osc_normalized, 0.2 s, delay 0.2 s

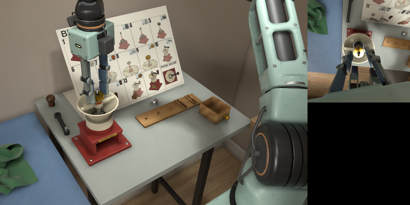R 490 140 199, 0 -1 -100, 40 -92 0, 42. Base. Camera -117 405 679, 63 -47 -62, -57 -82 5

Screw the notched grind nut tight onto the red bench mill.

[0.001, 0.005, -0.002, -0.009, 0.017, 0.685, 0.39, 0.000, 0.000, 0.000]
